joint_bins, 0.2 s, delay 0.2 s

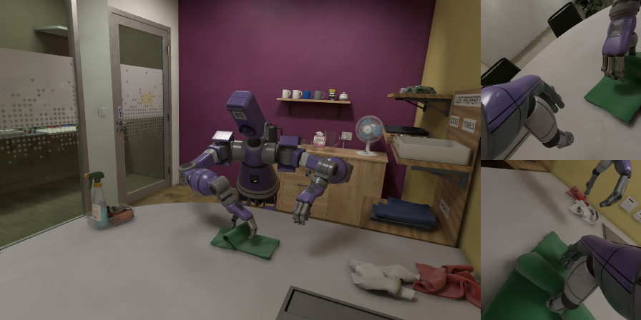R joints 109 21 -74 75 92 -62 -33, 590 40 47, 1 2 -100, 18 98 2, 61, tips 15 9 124, 21 85 125, 3 85 126, -13 86 121. L joints 113 61 -64 90 90 -63 -9, 619 272 154, 7 -5 -100, -82 57 -9, 46, tips 15 -16 124, 21 -78 125, 4 -77 126, -13 -78 121. Torso joints 278. Base. Camera 1693 223 617, -96 -18 -22, -19 98 4

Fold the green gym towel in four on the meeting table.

127 128 128 128 128 129 128 186 128 126 128 127 130 128 127 130 128 127 130 128 128 128 128 128 128 128 128 124 128 128 128 128 128 128 128 128 128 128 128 128 128 128 128 128
